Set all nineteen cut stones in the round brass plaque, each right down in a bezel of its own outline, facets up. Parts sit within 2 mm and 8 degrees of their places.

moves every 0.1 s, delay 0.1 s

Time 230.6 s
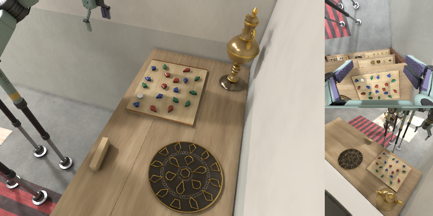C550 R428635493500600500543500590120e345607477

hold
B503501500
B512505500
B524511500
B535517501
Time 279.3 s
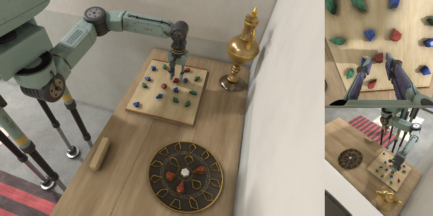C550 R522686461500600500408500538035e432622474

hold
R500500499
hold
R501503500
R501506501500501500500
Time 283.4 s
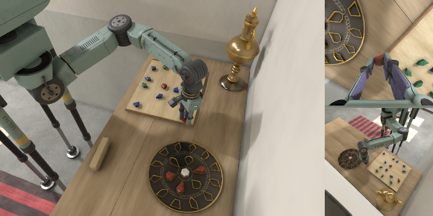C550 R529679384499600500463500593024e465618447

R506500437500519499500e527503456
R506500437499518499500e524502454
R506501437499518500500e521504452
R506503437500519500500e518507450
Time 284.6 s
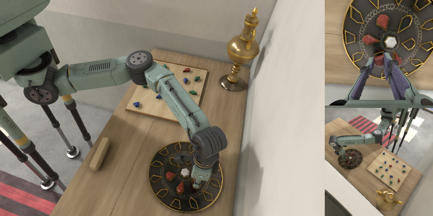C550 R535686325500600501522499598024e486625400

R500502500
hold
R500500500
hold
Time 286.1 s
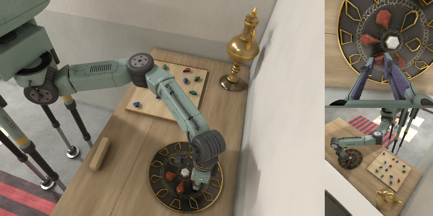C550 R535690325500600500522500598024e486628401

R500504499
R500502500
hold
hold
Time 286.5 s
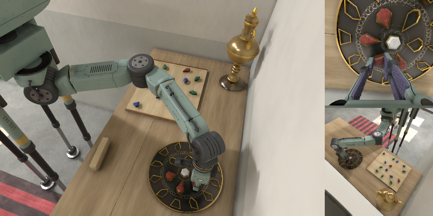C550 R535692325500600500522500598024e486629401

hold
R500500500500500500510
R500500500500500500507
hold
hold
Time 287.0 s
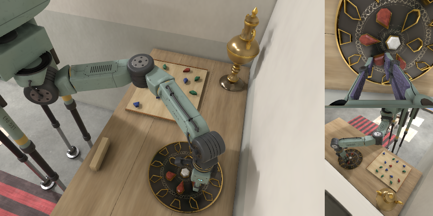C550 R535692325500600500522500598031e486629401

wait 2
R500496500
R500492500e499491499
R500487500e499491499
R500484501e499492500
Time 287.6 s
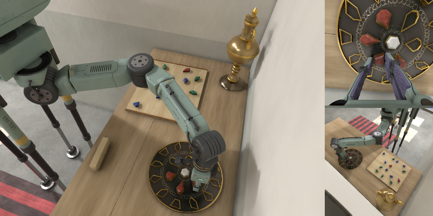C550 R535690325500600500522500598031e486627401

R500483507500499500500e498491506
R500483515500497500500
R500486527500494500500
R501489539501492500500
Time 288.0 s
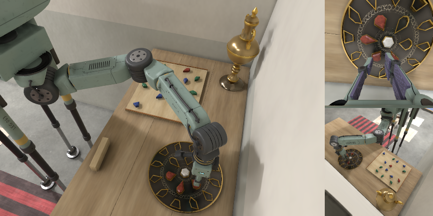C550 R535683328500600500520500598031e485623404

R501492552501490501500e489493542
R501495559500489501500e486493546
R501497564500487500500e482496550
R500499566500487500500e479497549
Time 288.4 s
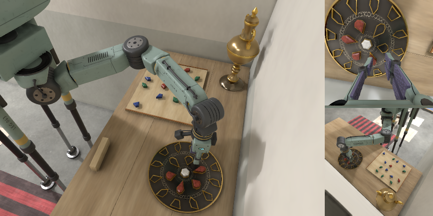C550 R536680349500600500506500600031e481621420

R500500567500487501500e478496544
R501500567500487501500e476499542
R501500567500487501500e476500538
R501501566501487501500e475500534
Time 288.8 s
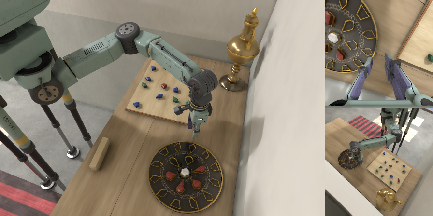C550 R536679377500600500487501599031e471619441

R501500566501487500500e476500530
R501500566501487500500e475500528
R501500565500487500500e475499525
R501500566500487500500e477501522
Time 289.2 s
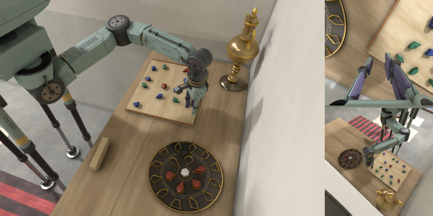C550 R536679406500600500468500595031e460620454

R501500566500487500500e481502518
R500500566501487501500e482502515
R500500567501487500500e484502513
R501500565501487500500e487502510
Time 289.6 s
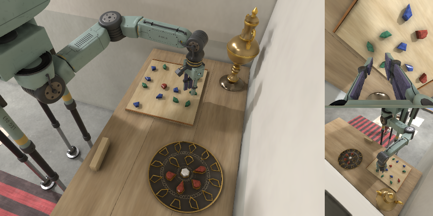C550 R536679434500600500450500587032e451620463

R501501565500487500500e492502507
R501503563500487500500
R501505559501488500500
R501507550501490500500
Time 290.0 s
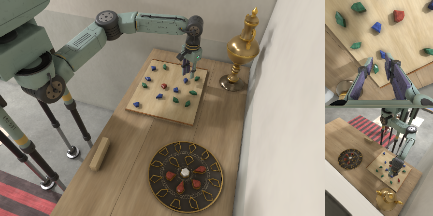C550 R537680462500600499434500575032e447622466

R501510536501493499500
R501511526501495499500
R501510515e503501499
R501508507501499500500e501500499
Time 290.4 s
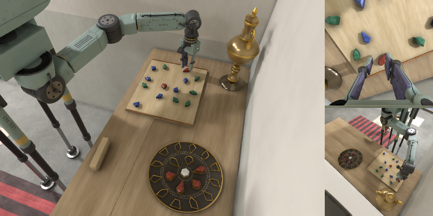C550 R537684479500600499426500567031e447626467

R500506502
R500505501
hold
hold
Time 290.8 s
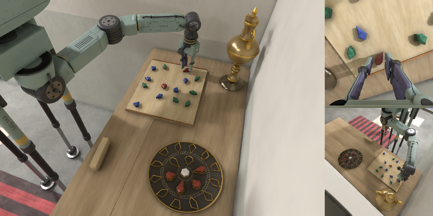C550 R537687481500600500425500566031e448627466

hold
R500503500
R500506500500499500500
R500508500
R501507500
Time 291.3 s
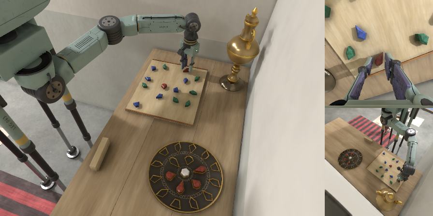C550 R537688481500600500425500566032e448627467

R500505500
R500503500
hold
hold
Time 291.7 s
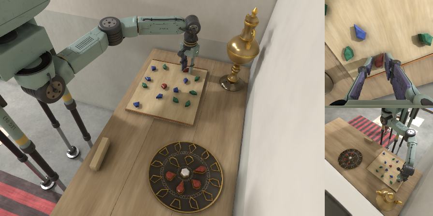C550 R537690481500600500425500566031e448629467

R500500500500500500469
hold
hold
hold
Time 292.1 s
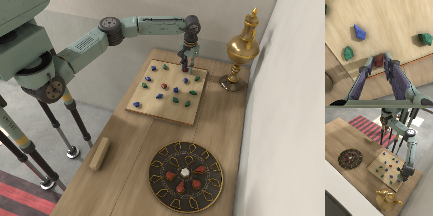C550 R537690481500600500425500566025e448629467

hold
hold
hold
hold
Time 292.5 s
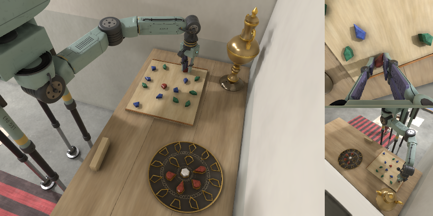C550 R537690481500600500425500566022e448629467

hold
hold
R500497500
R500492500
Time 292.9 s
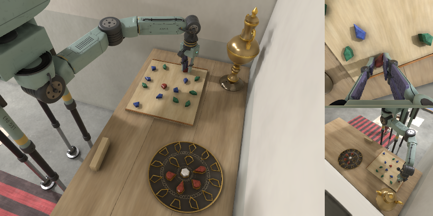C550 R537690481500600500425500566021e448629467

R500487500
R500484499500501500500
R499484495500505500500
R498486490500510500500
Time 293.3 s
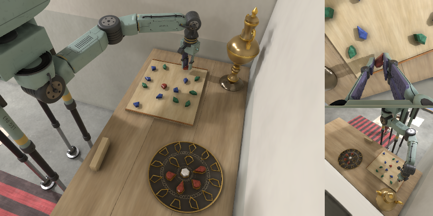C550 R537685481500600500426500567021e448627466

R497489482500517500500e495491502
R496491473500525500500e494492503
R495493465500532500500e494494503
R494496460499537501500e495497502
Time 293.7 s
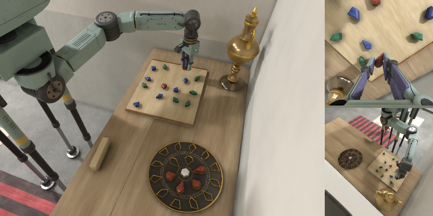C550 R535680472500600501448500586021e445623467

R493498457499541501500e497499502
R493499457499542501500e499500501
R494500455499543500500e501502500
R494501454500544500500e504502498
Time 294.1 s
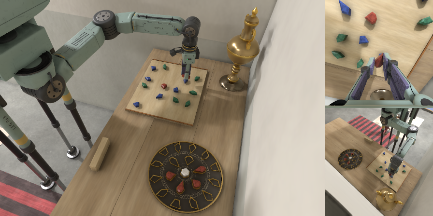C550 R533679454500600500506500600021e444622468

R493500455500543500500e505500497
R493500455499542501500e506501496
R493500456499542501500e509504495
R493500456500542501500e510504494
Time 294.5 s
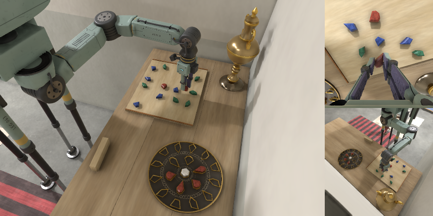C550 R530679434500600500564500577021e445623467

R493500455500543500500e512502492
R493500456500542500500e513503491
R494500455499543500500e514503490
R494500456499542501500e516503488
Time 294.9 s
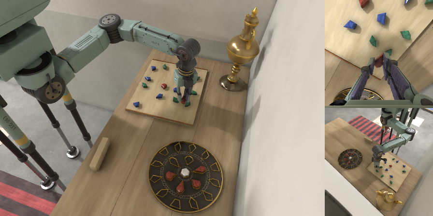C550 R527679415500600501597500523021e450624464

R493500455499543501500e518505486
R493500456500542500500e518505485
R493500455500543500500e519504483
R493500455500543500500e519501481
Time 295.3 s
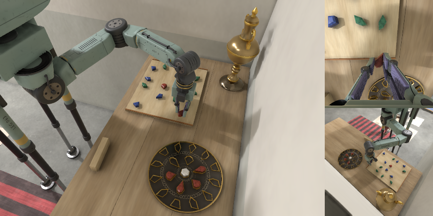C550 R524679396500600500592500461021e457626458

R493500455499543500500e519502480
R494500456499542500500e519504479
R493500455499543500500e520504476
R493501456500542500500e519503475
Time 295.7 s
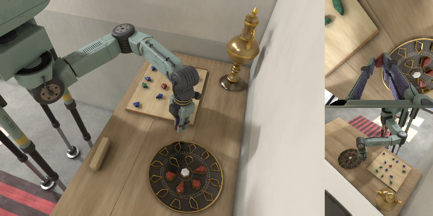C550 R521679377500600500551500414021e466626450

R493501455500543500500e519504473
R494503456499542500500e519505471
R494506459499539500500e516507474
R495508467500532500500e513507477
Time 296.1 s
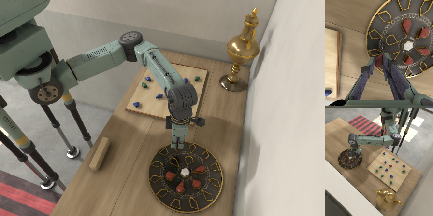C550 R518680358500600500491500400021e474628438

R496509476500524500500e509506483
R497510483499516500500e506504488
R499509490499509500500e503506495
R499508495500505500500e502506497
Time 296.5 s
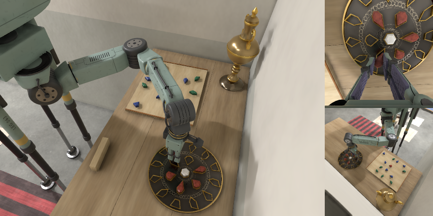C550 R517684348500600500459500409021e479630430

R500506498e501502498
R500504500e500501500
hold
R500501500
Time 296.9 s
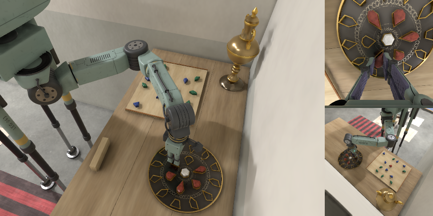C550 R517686347500600500457500410021e479632429

hold
hold
hold
R500502500
R499504500
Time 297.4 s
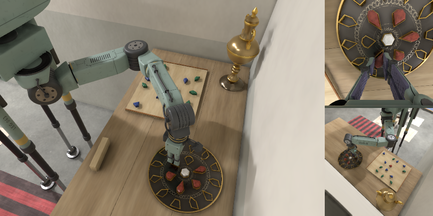C550 R517687347500600500457500410021e479632429

R499505500
R500505500
R500505500
R500505500
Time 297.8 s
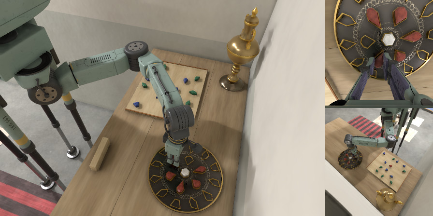C550 R517689347500600500457500410021e479633429

R500505500500501499500
R501505500
R500504500
R500503500
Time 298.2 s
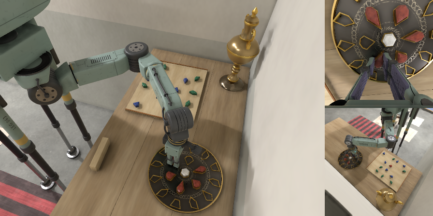C550 R517691347500600500456500410021e479634429

hold
hold
R500500500500500500510
R500500500500500500507
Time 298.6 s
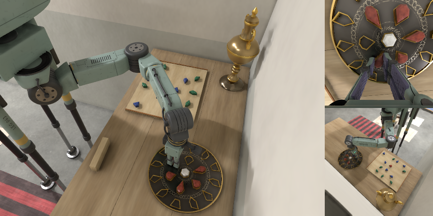C550 R517691347500600500456500410022e479635429

hold
hold
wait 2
R500496500
R500492500
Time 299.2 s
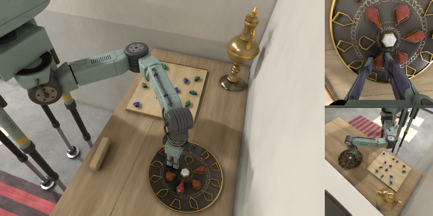C550 R517691347500600500456500410029e479635429

R500487500
R500484501500499500507
R499483506500497500500e497490505
R498485514500495500500e494490511
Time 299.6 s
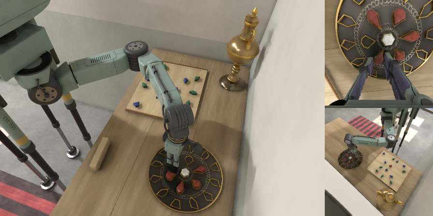C550 R517686347500600500457500410029e479633429

R497486525500491500500e489492521
R497489536500486501500e484494529
R496492547500482501500e478497537
R494495555500479500500e472499542
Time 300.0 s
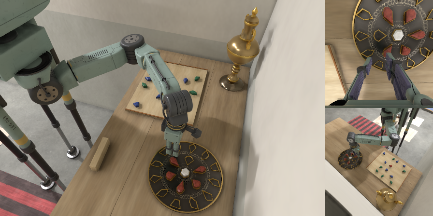C550 R516681357500600500469500405036e475629437

R494498559500478500500e468500543
R494499561500477501500e465500541
R494500560500477501500e464500537
R493500561501476501500e462501535
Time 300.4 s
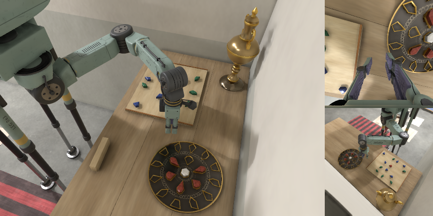C550 R513679381500600500500500400036e461629455

R493500561501477500500e461499531
R493500561500477500500e460500528
R494500560500477501500e462502524
R494500560501477501500e464500520
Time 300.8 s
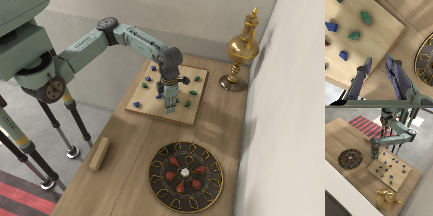C550 R510679407501600499534499406036e444629469

R494502560501477500500e465500517
R494503559501478500500e466502515
R494505555500479500500e470503512
R495508545500483500500
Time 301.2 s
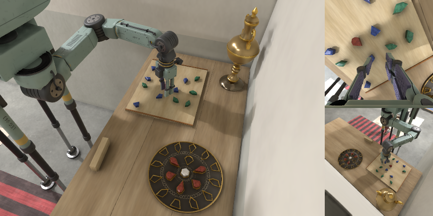C550 R507680433500600500564500423036e429630477

R496510535501487500500
R498510523501491500500
R499509514501494500500
R500509507
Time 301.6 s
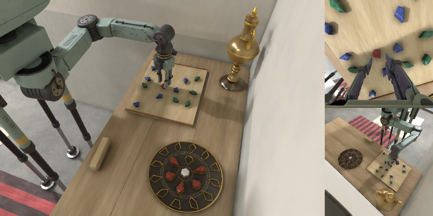C550 R506684449500600500578499438036e421633480

R500507502
R500504500500500500500
hold
R500501500
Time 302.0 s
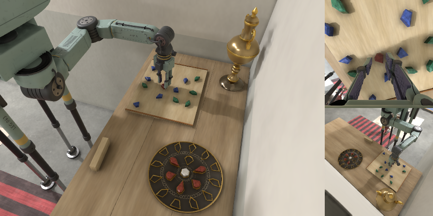C550 R505686451500600500580500440036e420634480

hold
hold
R500503500
R500506499500501500500
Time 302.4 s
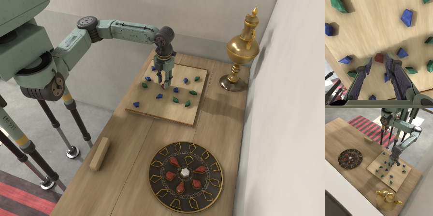C550 R505687451500600500580500440036e420635480

R500507499
R500507500
R500505500
R500503500e500499500
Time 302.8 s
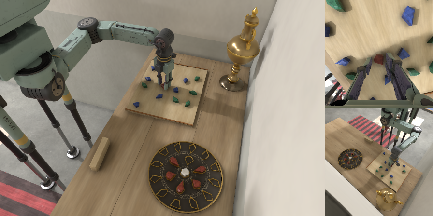C550 R505689451500600500579500439036e420636480

Re499495500
hold
R500501500
R500500500500500500465
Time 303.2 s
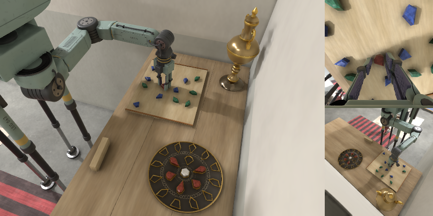C550 R505690450500600500579500439036e420635480

hold
R500500500
hold
hold
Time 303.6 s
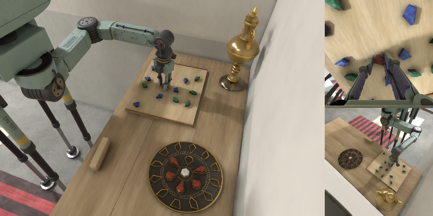C550 R505690450500600500579500439025e420635480

hold
hold
hold
hold
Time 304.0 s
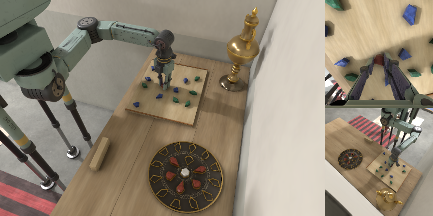C550 R505690450500600500579500439025e420635480

hold
R500496500
R500491500
R500487500
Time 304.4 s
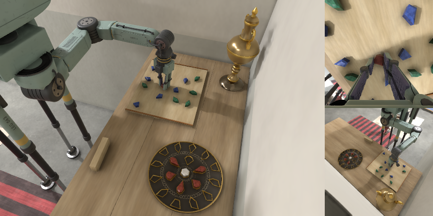C550 R505690450500600500579500439024e420635480

R500485499
R502484494
R503486487500501500500
R506489475500502500500
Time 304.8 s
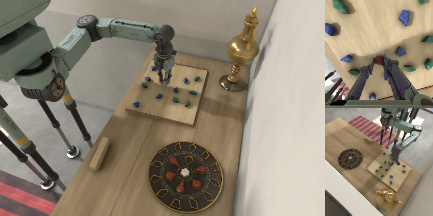C550 R506684450500600500579500439024e421633480

R508491465500503501500
R511494455500504501500e529493489
R513496448500504500500e533493486
R514498444500504499500e535493483
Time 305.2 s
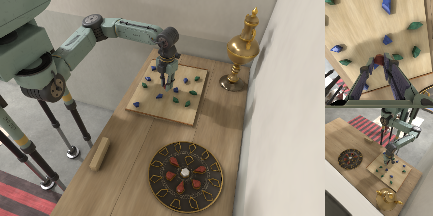C550 R509680435499600500576500436024e430630476

R514500442499504500500
R514500440499505500500
R514500440500505500500e539496473
R514500440500505499500
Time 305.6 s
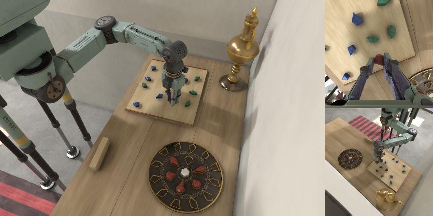C550 R515679411499600500572500431024e446628468

R515499442499504499500
R515500440499505500500e537498463
R514500441500505500500
R514501441500505499500
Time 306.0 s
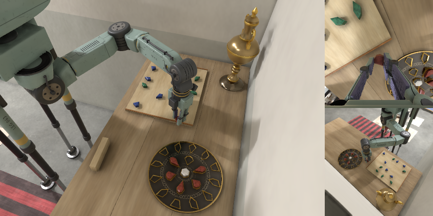C550 R521679386499600500567501426024e463627453

R514503441499504499500e531501455
R513506448499504499500e524500460
R511508456499503499500
R508510467500503499500
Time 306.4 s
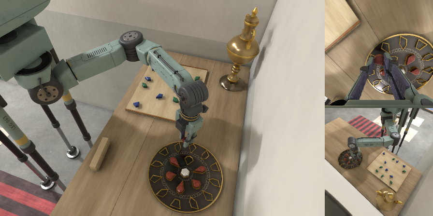C550 R527681361499600500562501422024e476627435

R506510478
R503509487
R502509493
R501507498
